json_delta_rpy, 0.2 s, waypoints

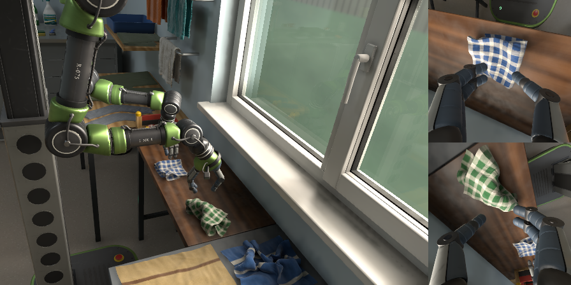R 394 -231 122, 3 8 -100, -94 34 0, 47, tips 0 -33 145, 12 32 146, -12 31 147. L 375 94 72, 3 -30 -95, -9 95 -30, 42, tips 0 30 146, 12 -29 147, -12 -29 147. Base. Camera -32 -1077 822, 41 78 -48, 91 -41 10

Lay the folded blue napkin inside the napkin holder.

{"right": {"position": {"x": 0.2, "y": -0.2, "z": -0.2}, "thumb": {"thumb_x": 0.0, "thumb_y": -0.1, "thumb_z": 0.0}, "index": {"index_x": 0.0, "index_y": 0.3, "index_z": 0.5}, "middle": {"middle_x": 0.0, "middle_y": 0.0, "middle_z": -0.1}}, "left": {"position": {"x": 0.3, "y": 14.1, "z": -17.9}, "rotation": {"roll": 6.5, "pitch": 0.4, "yaw": -4.4}, "thumb": {"thumb_x": 0.0, "thumb_y": -0.1, "thumb_z": 0.0}, "index": {"index_x": 0.0, "index_y": -0.1, "index_z": -0.1}, "middle": {"middle_x": 0.0, "middle_y": -0.1, "middle_z": -0.1}}, "base": {"forward": 0.2, "left": -0.1, "turn_left": 0.0}}
